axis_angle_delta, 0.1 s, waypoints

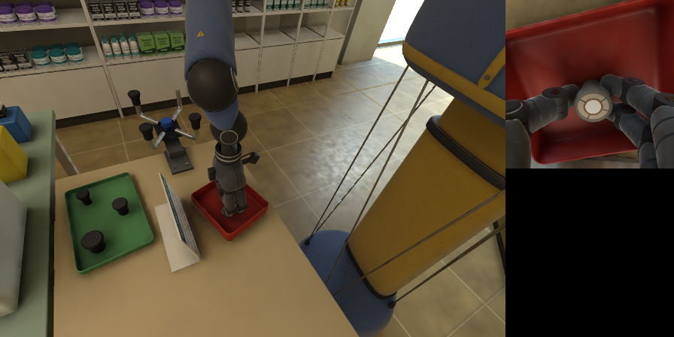R 605 -80 877, 0 0 -100, -21 98 0, 18, tips 0 -21 176, 15 21 178, -15 18 178. Base. Camera 702 333 1457, -25 -65 -72, -96 28 8

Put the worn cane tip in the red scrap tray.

position: 0.0 0.0 0.0; rotation: -0.18 -0.20 -0.96 0.7; gripper: 5.0; thumb: 0.0 -1.4 0.0; index: 0.0 1.4 0.0; middle: 0.0 1.8 0.0
base: 0.0 0.0 0.0
